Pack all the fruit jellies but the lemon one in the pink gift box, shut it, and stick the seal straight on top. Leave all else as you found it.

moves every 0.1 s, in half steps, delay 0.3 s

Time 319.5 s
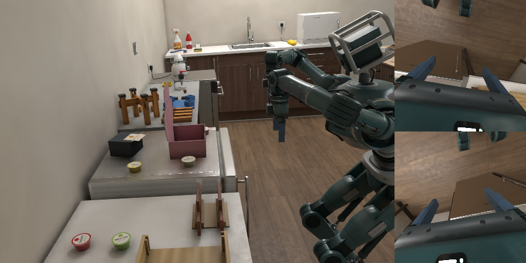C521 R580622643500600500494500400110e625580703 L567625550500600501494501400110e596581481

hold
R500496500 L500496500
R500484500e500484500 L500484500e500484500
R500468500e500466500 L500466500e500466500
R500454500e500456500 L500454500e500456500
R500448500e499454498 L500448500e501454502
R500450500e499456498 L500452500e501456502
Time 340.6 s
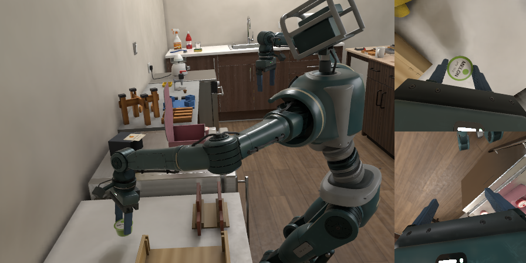C521 R571599630500600500439500421110e641556654 L432656467484598492446498584056e507590440

Re500494500 L540468590506498504500e488484514
L540470592506498504500
L540470590505500503500
L539468588505500503500
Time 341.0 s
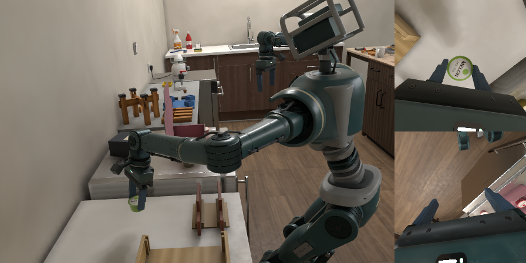C521 R571599630500600500439500421110e641556654 L440648487481598495445493583056e507589440

L541466590506498504500
L543466589e473476540
L543466587503500503500e471472547
L542464585503498503500e472472551
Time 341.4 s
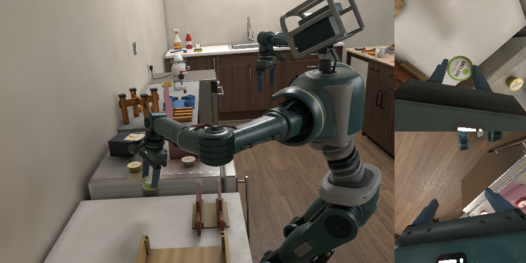C521 R571599630500600500439500421110e641555654 L449641507477597499445488582056e503586445

L544464585503498501500
L545464586503500501500
L543470587
L541476590500500500500
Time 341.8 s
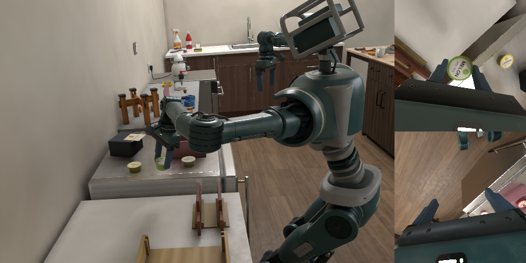C521 R571599630500600500439500421110e641556654 L458634527475597501444484581056e496580456

L540482592497500499500
L537490595497502497500e483476598
L533498595496502495500e491476602
L531504595494504494500e496488604
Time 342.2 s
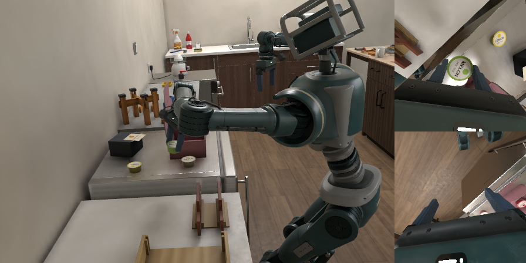C521 R571599630500600500439500421110e641556654 L468627547474597502444483581056e491575471

L529510598494504494500e501498609
L527514598494504494500
L527514598493506492500
L526512593493506492500
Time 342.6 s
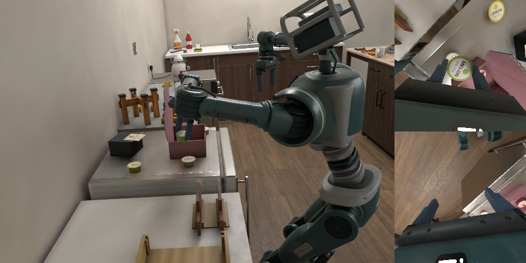C521 R571599630500600500439500421110e641556654 L476626568477597498445489582056e488570494

L520510575494504496500
L513508553495502497500
L509504533
L506502517499502498500
